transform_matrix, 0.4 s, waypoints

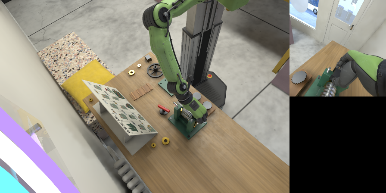R 441 -456 181, -3 16 -99, 97 23 1, 25, tips 16 26 124, 21 67 125, 4 66 125, -13 66 122. Base. Camera 709 -790 1071, -48 15 -86, 48 87 -11
matrix: -0.231 0.973 -0.026 0.441 0.960 0.232 0.158 -0.456 0.160 0.012 -0.987 0.181; gripper: 0.025; thumb: 0.016 0.026 0.124; index: 0.021 0.067 0.125; middle: 0.004 0.066 0.125; ring: -0.013 0.066 0.122
base: 0.000 0.000 0.000

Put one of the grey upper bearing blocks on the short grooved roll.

matrix: -0.231 0.973 -0.025 0.441 0.960 0.232 0.157 -0.456 0.159 0.012 -0.987 0.164; gripper: 0.011; thumb: 0.016 0.048 0.117; index: 0.020 0.055 0.121; middle: 0.005 0.059 0.123; ring: -0.012 0.063 0.121
